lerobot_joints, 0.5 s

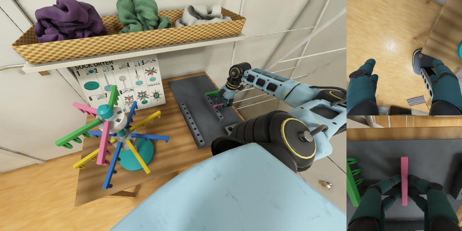R joints 111 112 -121 101 -96 80 12, 296 -553 48, 2 7 -100, -94 35 1, 9, tips 18 -12 131, 19 13 131, -19 15 131, -19 -14 131. L joints 22 102 -11 123 -74 94 -60, 353 378 237, 0 0 -100, 0 -100 0, 112, tips 19 66 131, 19 -66 131, -19 -66 131, -19 66 131. Torso joints 631. Base. Head -38 54. Camera 109 -45 572, 46 -36 -81, -62 -79 0
{"right_j1.pos": 111.0, "right_j2.pos": 112.3, "right_j3.pos": -121.5, "right_j4.pos": 101.4, "right_j5.pos": -96.3, "right_j6.pos": 79.5, "right_j7.pos": 11.9, "right_grip.pos": 8, "right_thumb_x.pos": 18.4, "right_thumb_y.pos": -12.3, "right_thumb_z.pos": 131.4, "right_index_x.pos": 18.6, "right_index_y.pos": 13.3, "right_index_z.pos": 131.4, "right_middle_x.pos": -18.6, "right_middle_y.pos": 14.7, "right_middle_z.pos": 131.1, "right_ring_x.pos": -18.6, "right_ring_y.pos": -14.3, "right_ring_z.pos": 131.3, "left_j1.pos": 22.4, "left_j2.pos": 101.6, "left_j3.pos": -10.5, "left_j4.pos": 122.6, "left_j5.pos": -74.2, "left_j6.pos": 94.4, "left_j7.pos": -60.0, "left_grip.pos": 100, "left_thumb_x.pos": 18.6, "left_thumb_y.pos": 66.1, "left_thumb_z.pos": 131.0, "left_index_x.pos": 18.6, "left_index_y.pos": -66.1, "left_index_z.pos": 131.0, "left_middle_x.pos": -18.6, "left_middle_y.pos": -66.1, "left_middle_z.pos": 131.0, "left_ring_x.pos": -18.6, "left_ring_y.pos": 66.1, "left_ring_z.pos": 131.0, "t1.pos": 631.1, "forward.pos": 0.0, "left.pos": 0.0, "turn_left.pos": 0.0, "pan.pos": -38.0, "tilt.pos": 54.0}

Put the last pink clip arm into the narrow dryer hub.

{"right_j1.pos": 110.7, "right_j2.pos": 113.4, "right_j3.pos": -115.0, "right_j4.pos": 105.3, "right_j5.pos": -95.5, "right_j6.pos": 85.8, "right_j7.pos": 14.1, "right_grip.pos": 0, "right_thumb_x.pos": 18.7, "right_thumb_y.pos": 10.0, "right_thumb_z.pos": 119.0, "right_index_x.pos": 18.6, "right_index_y.pos": -19.8, "right_index_z.pos": 112.1, "right_middle_x.pos": -18.6, "right_middle_y.pos": -17.7, "right_middle_z.pos": 112.3, "right_ring_x.pos": -18.6, "right_ring_y.pos": 18.2, "right_ring_z.pos": 112.4, "left_j1.pos": 22.5, "left_j2.pos": 101.6, "left_j3.pos": -10.6, "left_j4.pos": 122.6, "left_j5.pos": -74.2, "left_j6.pos": 94.4, "left_j7.pos": -60.1, "left_grip.pos": 100, "left_thumb_x.pos": 18.6, "left_thumb_y.pos": 66.1, "left_thumb_z.pos": 131.0, "left_index_x.pos": 18.6, "left_index_y.pos": -66.1, "left_index_z.pos": 131.0, "left_middle_x.pos": -18.6, "left_middle_y.pos": -66.1, "left_middle_z.pos": 131.0, "left_ring_x.pos": -18.6, "left_ring_y.pos": 66.1, "left_ring_z.pos": 131.0, "t1.pos": 631.1, "forward.pos": -0.1, "left.pos": 0.1, "turn_left.pos": 0.0, "pan.pos": -37.9, "tilt.pos": 54.0}
